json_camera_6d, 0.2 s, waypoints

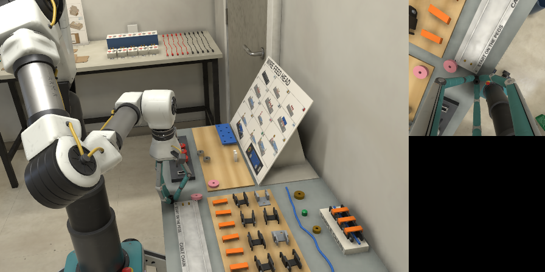R -98 176 1125, 5 87 49, -99 10 -8, 12, tips 0 -13 200, 11 6 200, -11 6 200. Camera 715, -5 -87 -49
{"arm": {"position": [-0.098, 0.176, 1.125], "rotation": [0.121, 0.480, -0.869, -0.992, 0.100, -0.083], "gripper": 0.012, "thumb": [0.000, -0.013, 0.200], "index": [0.011, 0.006, 0.200], "middle": [-0.011, 0.006, 0.200]}}

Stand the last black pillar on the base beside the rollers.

{"arm": {"position": [-0.098, 0.176, 1.125], "rotation": [0.121, 0.480, -0.869, -0.992, 0.100, -0.083], "gripper": 0.000, "thumb": [0.000, -0.002, 0.195], "index": [-0.004, -0.002, 0.193], "middle": [0.004, -0.002, 0.193]}}
